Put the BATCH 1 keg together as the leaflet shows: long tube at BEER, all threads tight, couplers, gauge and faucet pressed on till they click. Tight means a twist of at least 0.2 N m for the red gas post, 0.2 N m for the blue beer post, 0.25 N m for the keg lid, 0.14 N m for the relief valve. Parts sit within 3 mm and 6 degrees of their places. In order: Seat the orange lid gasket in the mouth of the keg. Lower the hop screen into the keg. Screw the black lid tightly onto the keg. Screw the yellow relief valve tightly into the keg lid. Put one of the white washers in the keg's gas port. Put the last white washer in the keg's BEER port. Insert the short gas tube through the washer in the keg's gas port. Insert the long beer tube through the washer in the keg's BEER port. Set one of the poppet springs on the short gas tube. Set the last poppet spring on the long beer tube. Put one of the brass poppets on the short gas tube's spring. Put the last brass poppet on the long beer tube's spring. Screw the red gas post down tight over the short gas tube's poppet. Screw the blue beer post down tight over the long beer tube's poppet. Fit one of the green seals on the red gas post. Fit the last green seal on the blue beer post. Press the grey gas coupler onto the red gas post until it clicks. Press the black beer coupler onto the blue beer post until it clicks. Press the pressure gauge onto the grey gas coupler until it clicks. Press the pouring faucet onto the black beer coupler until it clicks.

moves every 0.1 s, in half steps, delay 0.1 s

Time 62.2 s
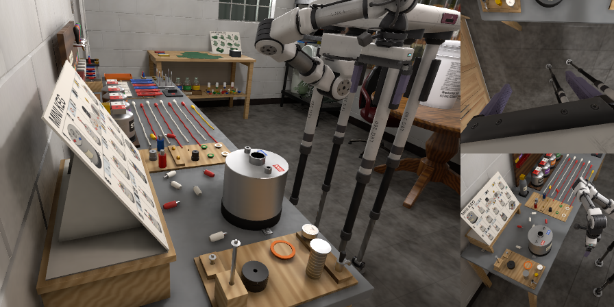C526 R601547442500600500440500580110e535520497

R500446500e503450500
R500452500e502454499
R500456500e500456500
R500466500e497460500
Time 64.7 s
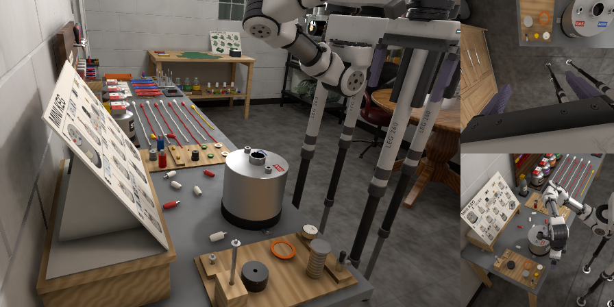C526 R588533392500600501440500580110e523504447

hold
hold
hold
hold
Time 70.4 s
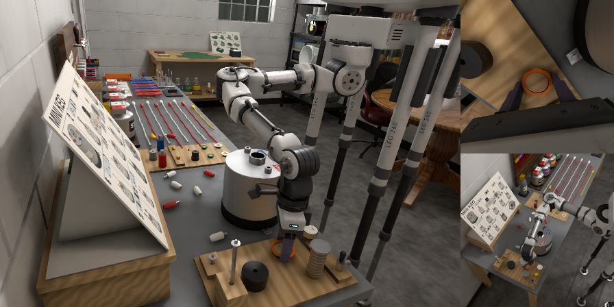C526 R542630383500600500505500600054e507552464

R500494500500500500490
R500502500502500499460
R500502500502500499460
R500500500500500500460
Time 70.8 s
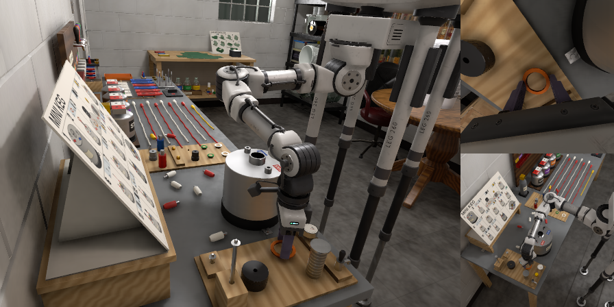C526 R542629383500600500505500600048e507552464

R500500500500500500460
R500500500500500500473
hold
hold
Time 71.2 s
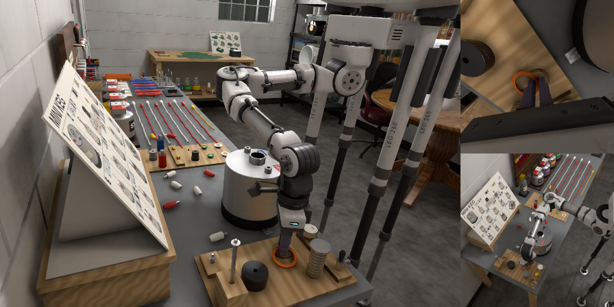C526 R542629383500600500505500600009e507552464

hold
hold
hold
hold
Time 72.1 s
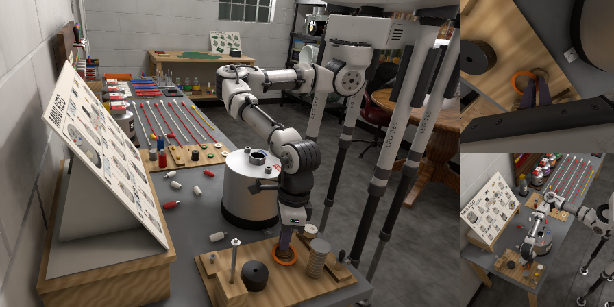C526 R542626383500600500505500600008e507550464

R500486500
hold
hold
hold
R500482500497500500500
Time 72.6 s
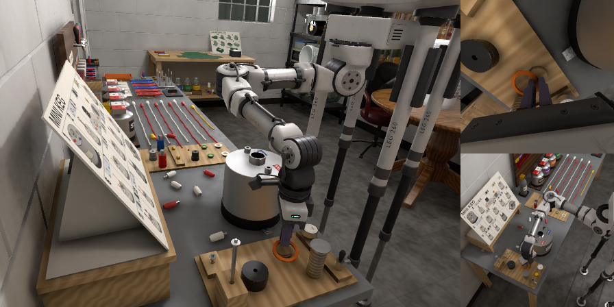C526 R542624383500600500505500600008e507550465

R498458501496500498500
R497426505493496498500e493462525
R496406514493494498500
R491394526493490498500
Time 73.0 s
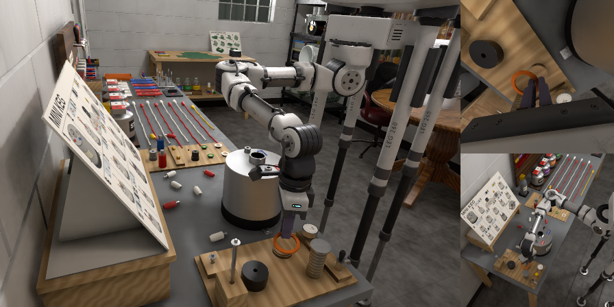C526 R542616383501600497504503600008e506546467

R486392539493486498500e494450561
R479402552494484500500e495454576
R474412568494482500500e500464585
R467428581494480500500e504478602
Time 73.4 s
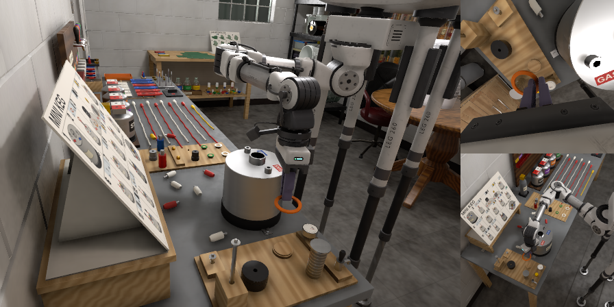C526 R538592392502600491494509599008e504535484

R464442592494480500500e510490616
R462462599494480500500e517508623
R461476602494478500500e525520627
R459496602493476501500e535534626
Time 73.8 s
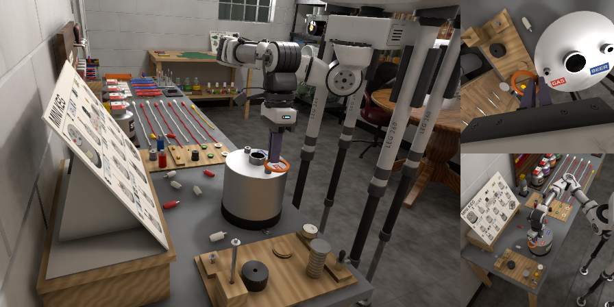C526 R532582408504599487481513597008e506534503

R461510595494474502500e541538621
R472520569496480501500
R486522542498488501500
R493516517501494502500
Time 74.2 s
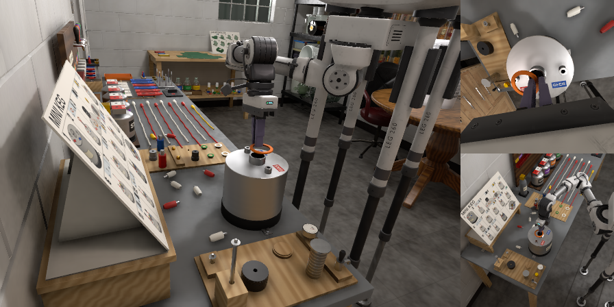C526 R524582427506598483465518592008e514541526

R497508505
hold
hold
hold
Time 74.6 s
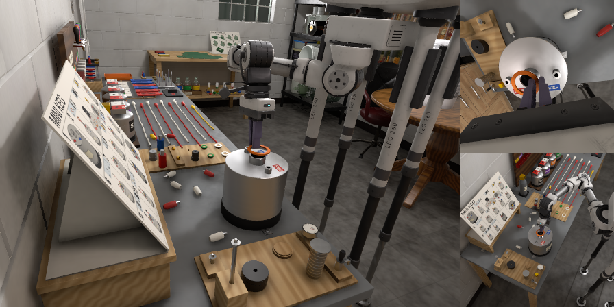C526 R524585430506599484463517591008e515543528

R500506500
R498512501
R497514500
R497512500
R500510503
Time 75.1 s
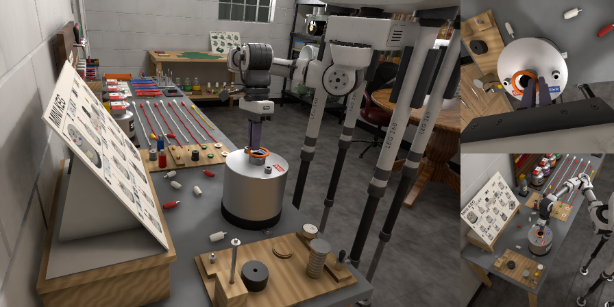C526 R523587430506599484463517591008e515544528

R501508504
R501504504
hold
hold
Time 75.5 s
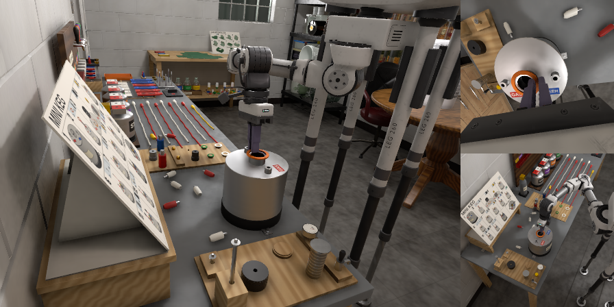C526 R523588430506599484463517591008e515545529

hold
hold
R500500500500500500512
hold
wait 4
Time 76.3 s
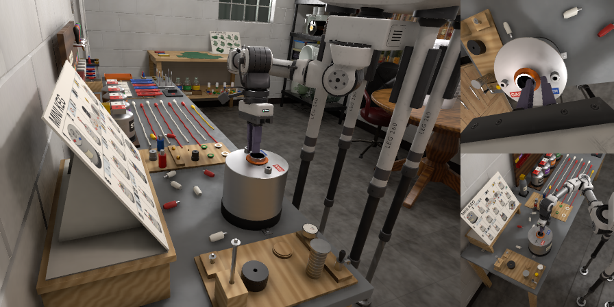C526 R523588430506599484463517591020e515545529

hold
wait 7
R500494497503488503529
R502488496508476506500
R504490489511470509500
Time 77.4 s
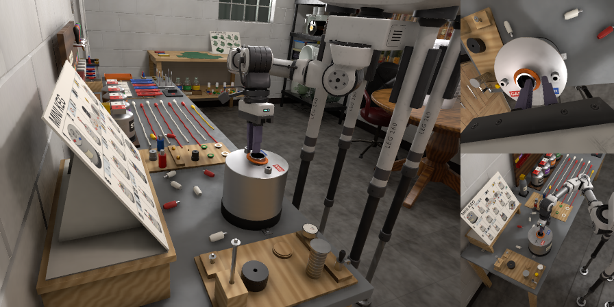C526 R523587430505599485458516589020e515545529

R507496483509470508500
R509500479511470506500e480474456
R509502479512470505500
R508504482512468505500
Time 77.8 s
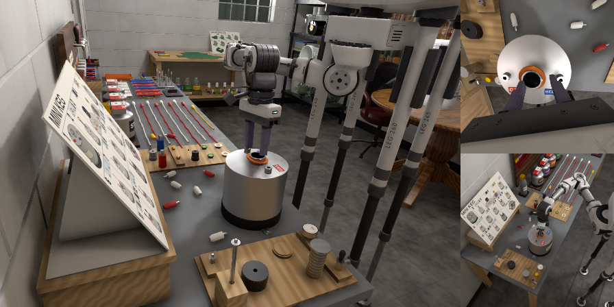C526 R525587426502600495437505577049e510538518

R504506489510470505500
R502512496505482503500
R502520499
R500524500
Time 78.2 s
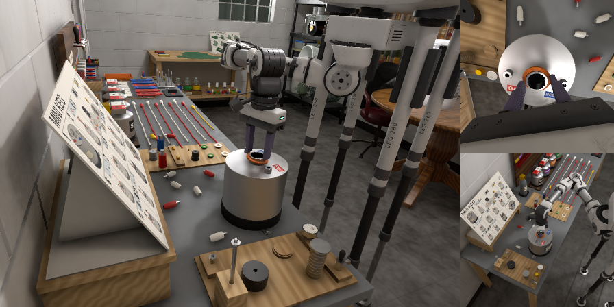C526 R526589425500600500427500568049e509538513

R500524500500500500500
R500514500
hold
hold
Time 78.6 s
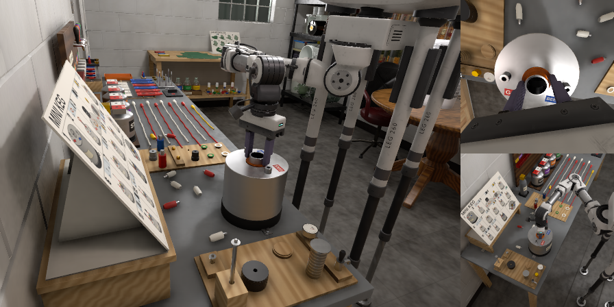C526 R526592425500600500427500568049e509540513

R500486500
R500470497
R508456485
R518454469500500500509e492466460
R531466441
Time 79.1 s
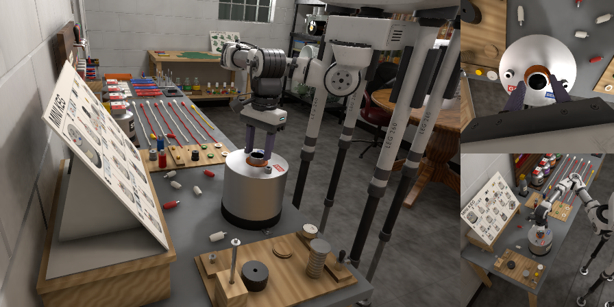C526 R527586423500600500427500568049e508536509

R543484418
R552500405
R554510403e491490383
R552518405e498492388
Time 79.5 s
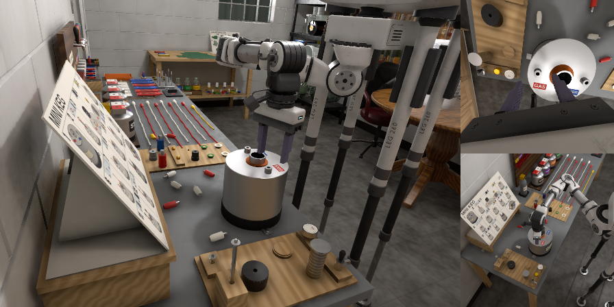C526 R534582408500600500427500568058e505533494

R551524406
R549534407
R548540408
R548546411e521520402
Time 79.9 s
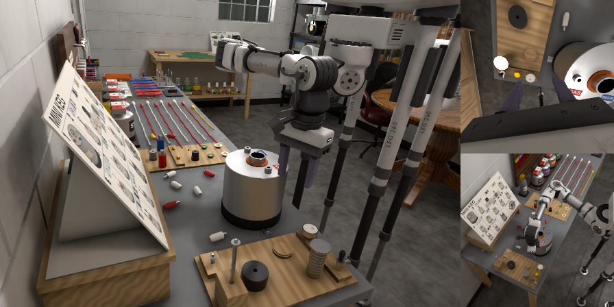C526 R545587389500600501427499568058e506533470

R544552417e525524410
R538562428e525530422
R531568441e521532442
R520560465499500498500
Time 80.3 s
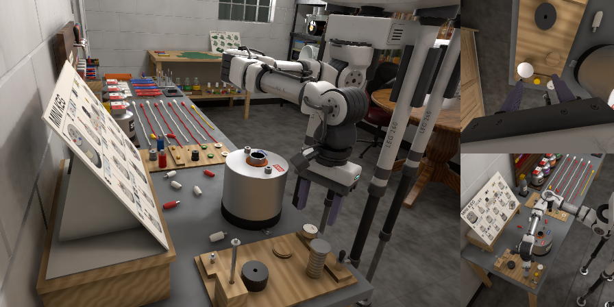C526 R554598372500600501427499568058e511538451

R508544482
R500522494
R500508500
hold
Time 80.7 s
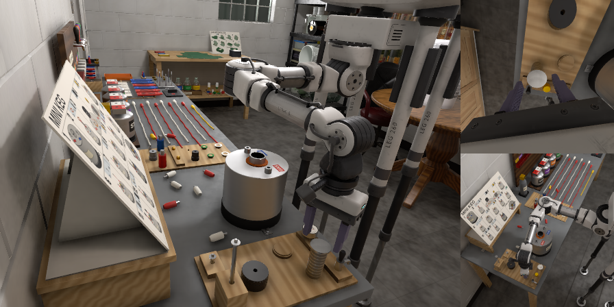C526 R557608367500600501427500568058e513543446

hold
hold
R500508500
R500516500500500500495
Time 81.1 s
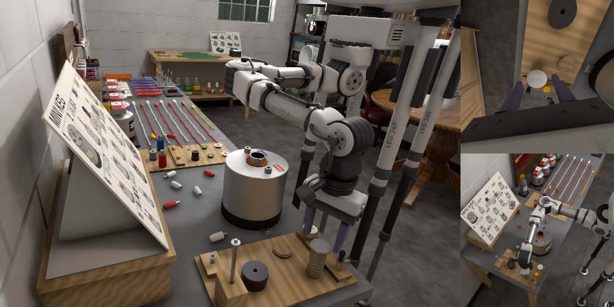C526 R557609367500600500427500568058e513544446

R500520500
R500516500
R500510500
R500504500500500500496
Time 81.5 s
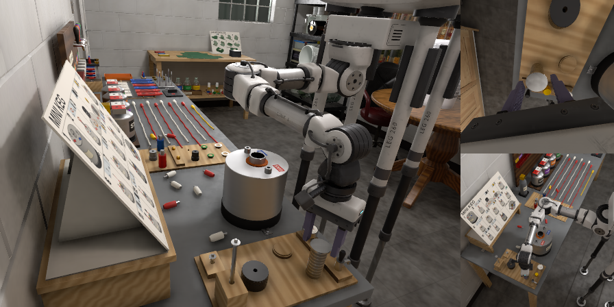C526 R557612367500600500427500568053e513546446

hold
R500500500500500500495
hold
R502498499500500500495
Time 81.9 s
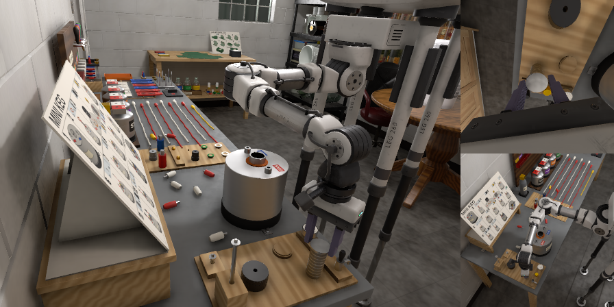C526 R557612367500600500427500568044e513546446

hold
R500500500500500500495
hold
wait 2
R500480500
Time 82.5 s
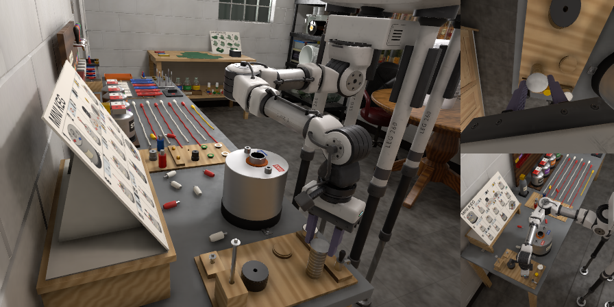C526 R557612367500600500427500568041e513546446

R500456503
R495426510e495456512
R489406520e491446523
R481396533e487444537
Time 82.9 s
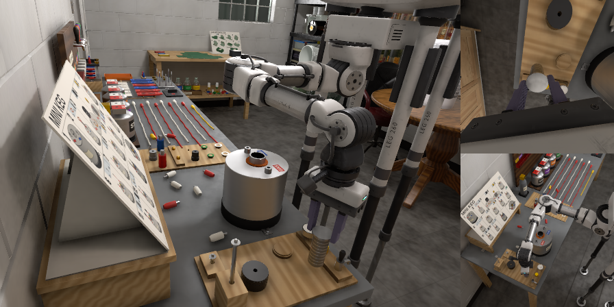C526 R556601368500600500427500568041e512542447

R475398545e485450550
R466406559e484454561
R461414571501500502500e483460573
R457426579e483468584
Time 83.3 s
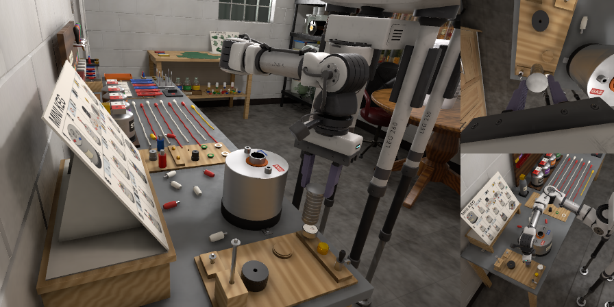C526 R550581378500600500427500568041e509531457

R454436585e485474592
R450446589e489480600
R446454594e494484606
R445464598e506466620
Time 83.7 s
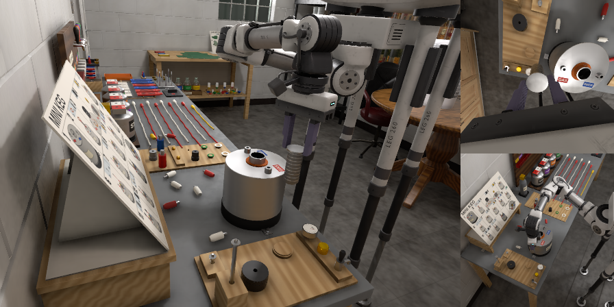C526 R539567398500600499427500568041e506524481

R445474601e513472621
R445486598e514496614
R448500590e514518602
R461516565
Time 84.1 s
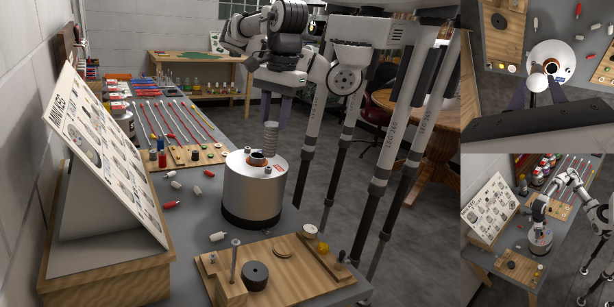C526 R530563416500600499427500568041e508522500

R479522540
R492518515
hold
hold
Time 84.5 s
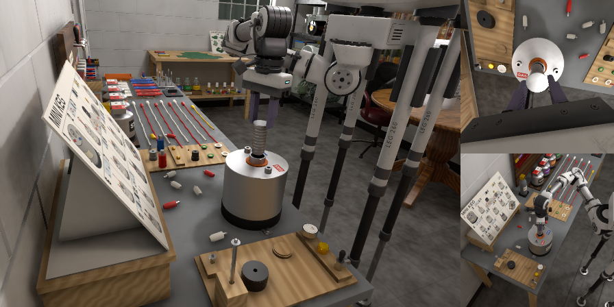C526 R525566424500600500427500568041e510526511

hold
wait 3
R501506504
R504510507
R502512506
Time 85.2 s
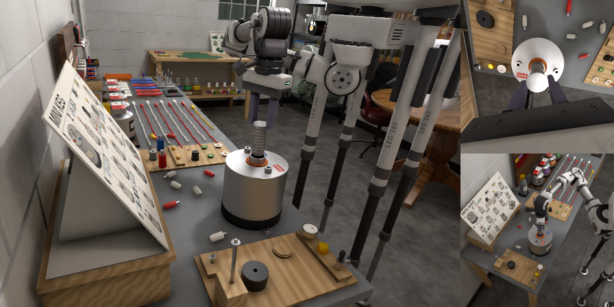C526 R526567424500600500427500568041e510526511

R501508502
R500508500
R500506500
hold
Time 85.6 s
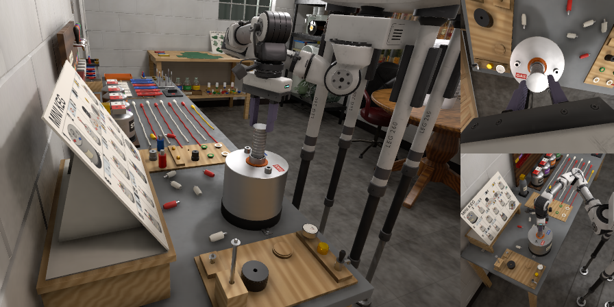C526 R526569424500600500427500568041e510527512

R500502500
hold
hold
R500514500
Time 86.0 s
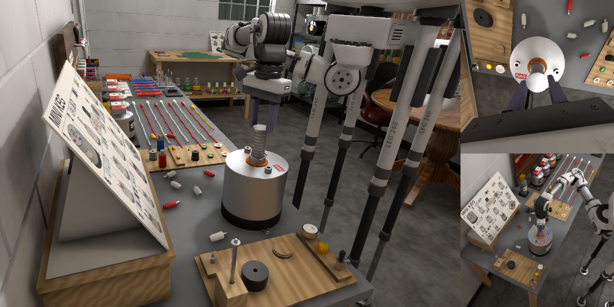C526 R526569424500600500427500568041e510528512

R500530500
R500548500
R500558500
R500562500e498526507
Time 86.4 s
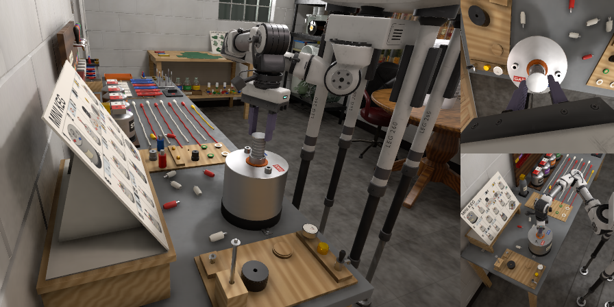C526 R526578424500600500427500568041e509532512

R500556500
R500540500
R501526502
hold
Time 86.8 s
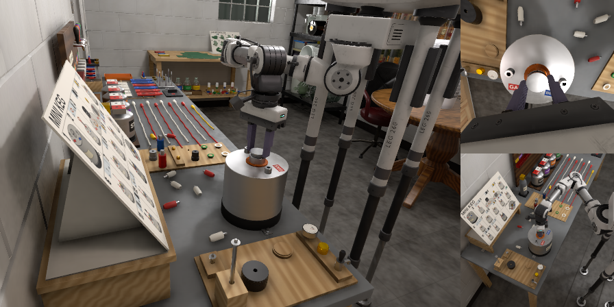C526 R526587424500600500427500568041e509536513

R500504500
hold
hold
R500500500500500500511
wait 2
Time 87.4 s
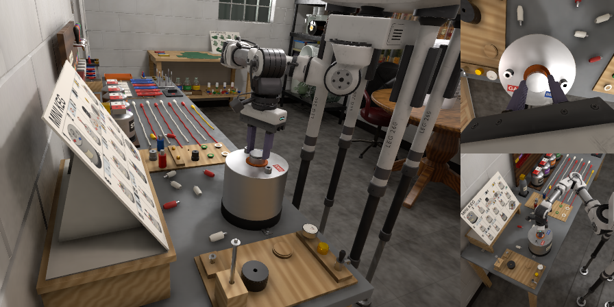C526 R526588424500600500427500568041e509537513

hold
hold
hold
R499486496
R500474487500496500522
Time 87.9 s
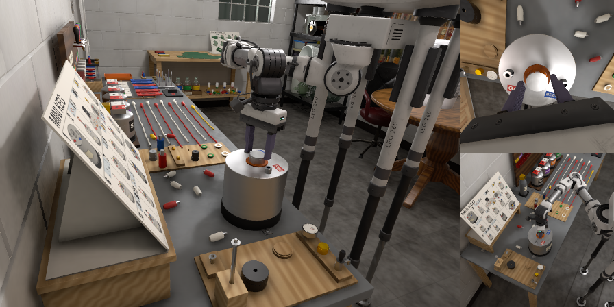C526 R526588424500600500427500568052e509536513

R499474459500484500500
R498484430500472500500
R495498406500470500500e481492405
R495512396500472500500
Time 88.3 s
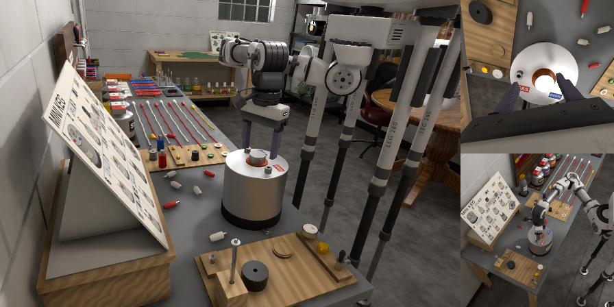C526 R525583414500600500418500558074e506534500

R495522393498474501500
R495530393498476501500
R496538395498478501500
R496546398498478501500e507518401
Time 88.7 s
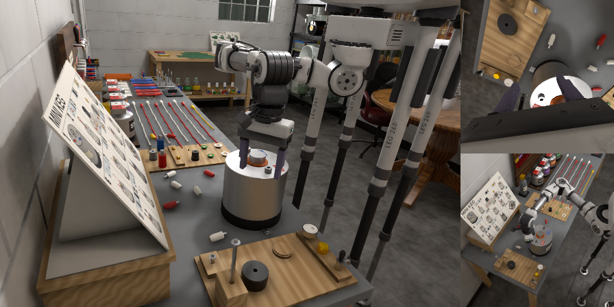C526 R524588393500600500409500542074e504537478

R496554400498478501500e511524411
R494560405498478501500e516528412
R496570413497476500500e517536422
R494576423497476500500
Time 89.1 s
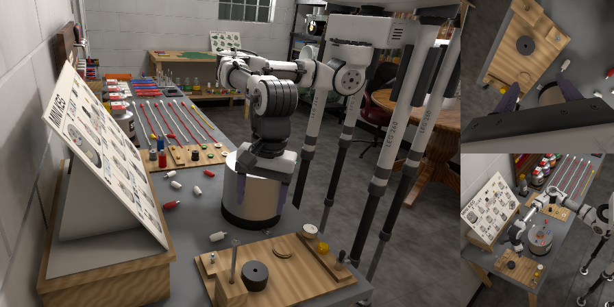C526 R524598375500600501404500530074e507541464

R496582437498480501500
R498588454500484500500
R498572473e512530477
R498550489e506520489
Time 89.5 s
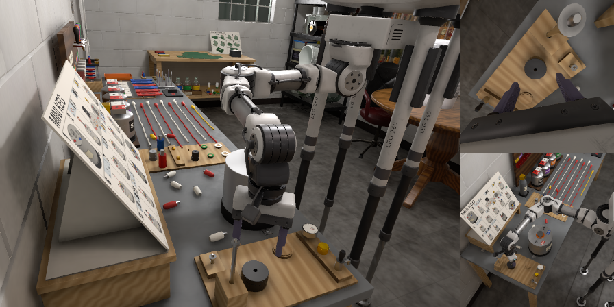C526 R523616361500600501401500514074e511551450

R500522497498500501500
R500508500
hold
hold
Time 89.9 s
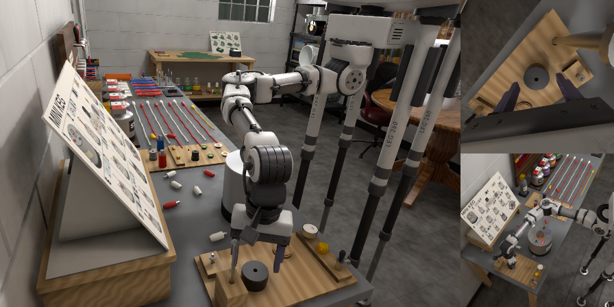C526 R523621361500600500401500514074e512552450

hold
R503512500
R503524500500500500496
R503530500
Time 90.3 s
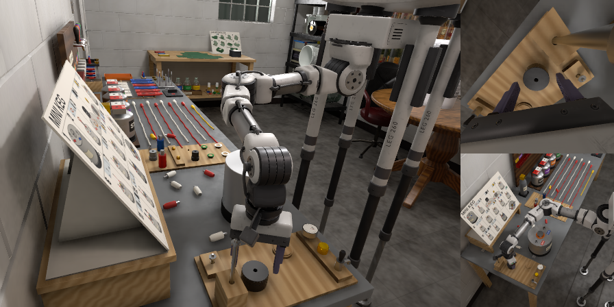C526 R523622361500600500401500514074e512553450

R500526500
R500522500500500500496
R500518500500500500496
R500510500500500500496
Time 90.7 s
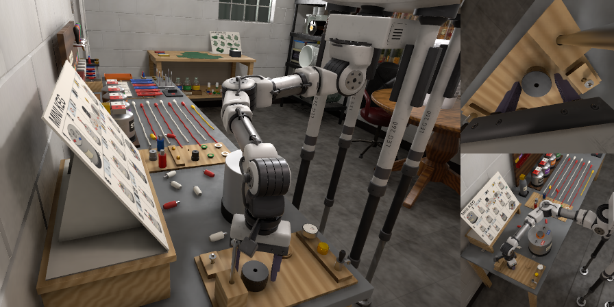C526 R523628361500600500401500514066e512556450

R500502500500500500496
hold
R500498500500500500496
R500500500
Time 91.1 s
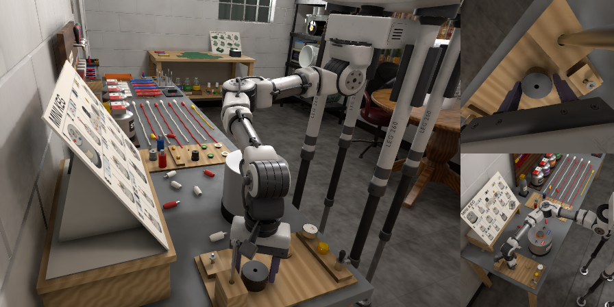C526 R523628361500600500401500514058e512557450

R500500500500500500496
hold
R500500500500500500496
hold
